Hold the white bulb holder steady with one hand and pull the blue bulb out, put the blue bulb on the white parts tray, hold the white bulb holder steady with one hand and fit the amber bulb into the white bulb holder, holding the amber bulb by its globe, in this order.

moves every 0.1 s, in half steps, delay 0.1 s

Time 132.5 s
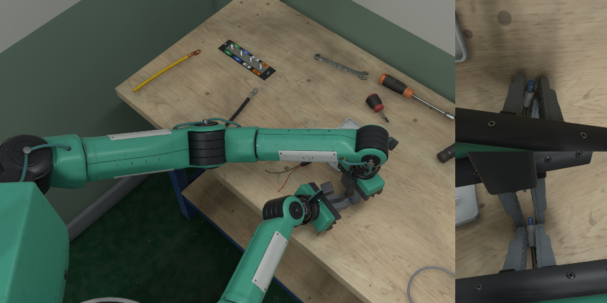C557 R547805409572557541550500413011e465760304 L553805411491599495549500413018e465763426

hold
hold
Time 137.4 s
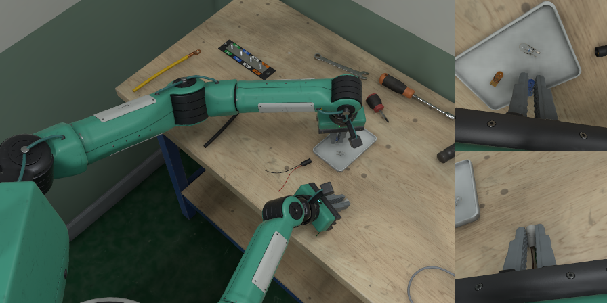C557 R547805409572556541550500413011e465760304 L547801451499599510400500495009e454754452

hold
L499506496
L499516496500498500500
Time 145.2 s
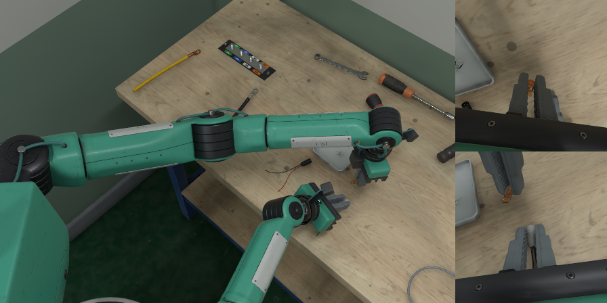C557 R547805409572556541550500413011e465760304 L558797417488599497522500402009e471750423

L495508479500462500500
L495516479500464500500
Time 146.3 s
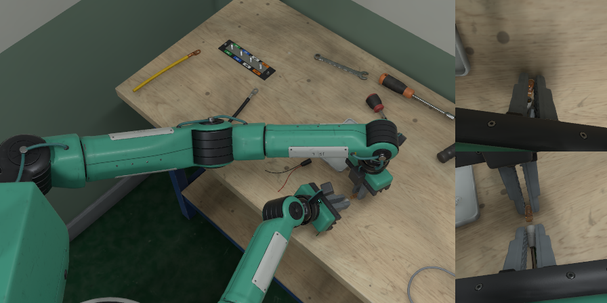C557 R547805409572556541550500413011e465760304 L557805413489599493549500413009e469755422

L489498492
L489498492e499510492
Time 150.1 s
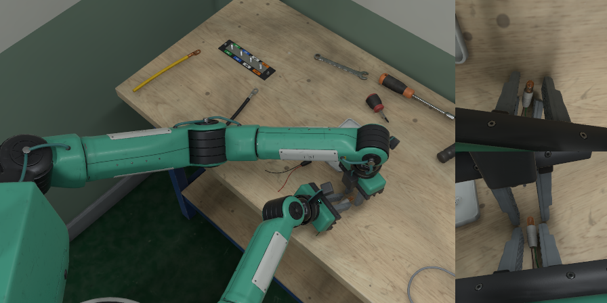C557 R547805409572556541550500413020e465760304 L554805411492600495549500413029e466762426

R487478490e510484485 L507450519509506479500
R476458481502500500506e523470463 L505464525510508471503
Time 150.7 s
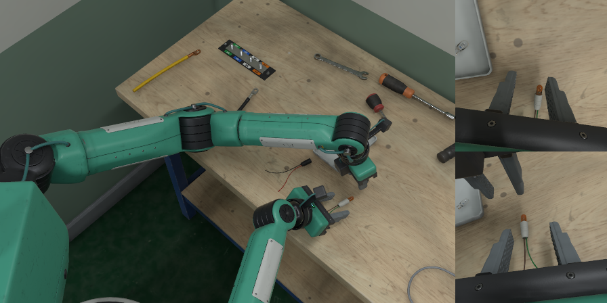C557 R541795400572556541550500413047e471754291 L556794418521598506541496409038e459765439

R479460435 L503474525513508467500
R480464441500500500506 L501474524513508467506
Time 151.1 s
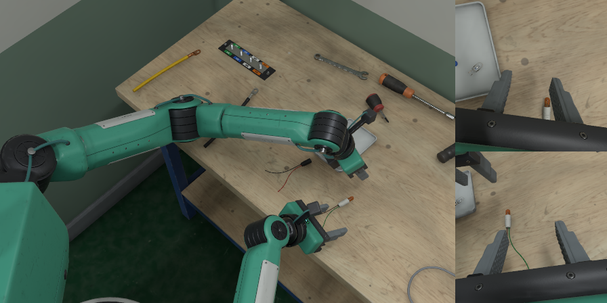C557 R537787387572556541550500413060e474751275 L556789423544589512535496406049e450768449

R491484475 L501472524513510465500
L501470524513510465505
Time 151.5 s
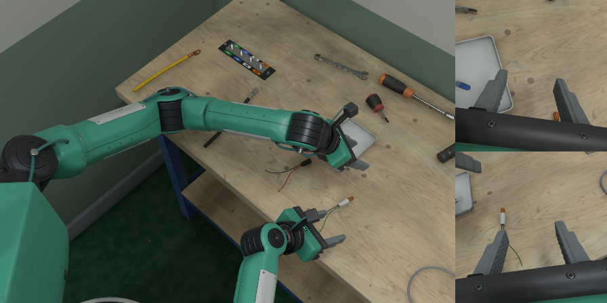C557 R536785383572556541550500413060e475750269 L557784429566573516527497404060e441770458

L499482510509506481500
L498490502503502492500
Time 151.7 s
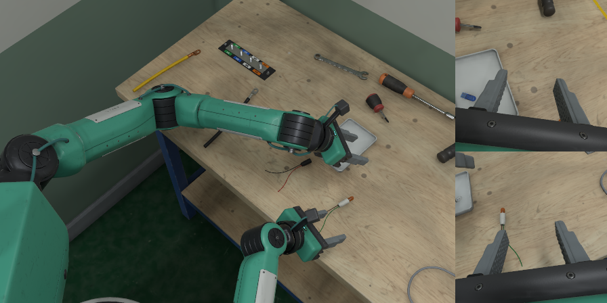C557 R536785383572556541550500413060e475750269 L557782431572567517525498403060e437771462

hold
hold
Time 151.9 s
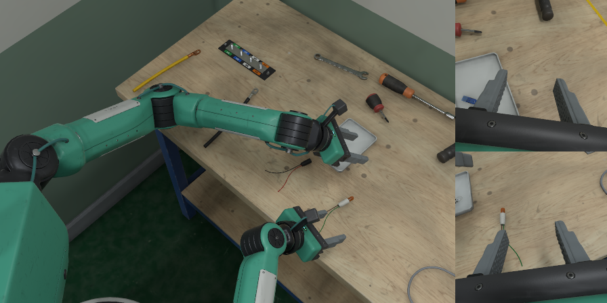C557 R536785383572556541550500413060e475750269 L557781431575564517524499403060e436771462

hold
L498498498
hold
L500498498
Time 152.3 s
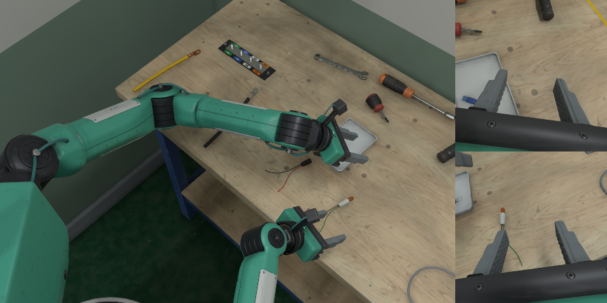C557 R536785383572556541550500413060e475750269 L557781431575564517524498403060e436771462

hold
L498498498
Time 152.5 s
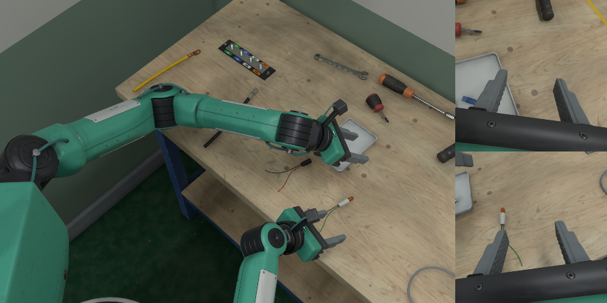C557 R536785383572556541550500413060e475750269 L558781431574564517524498403060e436771462

hold
hold
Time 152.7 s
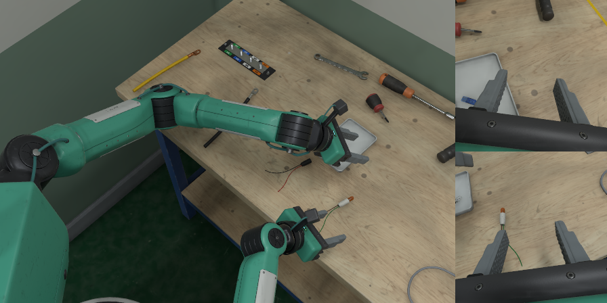C557 R536785383572556541550500413060e475750269 L558781431574564517524498403060e436771462

hold
hold
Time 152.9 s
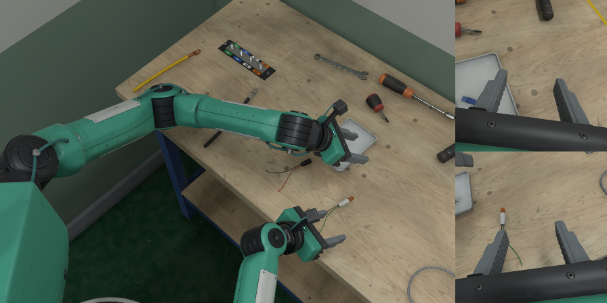C557 R536785383572556541550500413060e475750269 L558781431574564517524498403060e436771462

hold
hold
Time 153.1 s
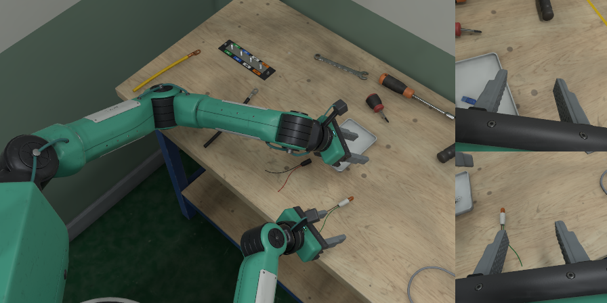C557 R536785383572556541550500413060e475750269 L558781431574564517524498403060e436771462

hold
hold
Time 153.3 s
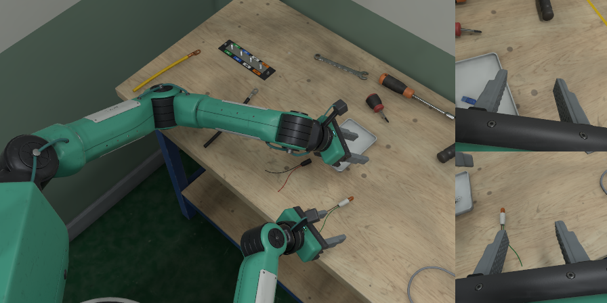C557 R536785383572556541550500413060e475750269 L558781431574564517524498403060e436771462

done
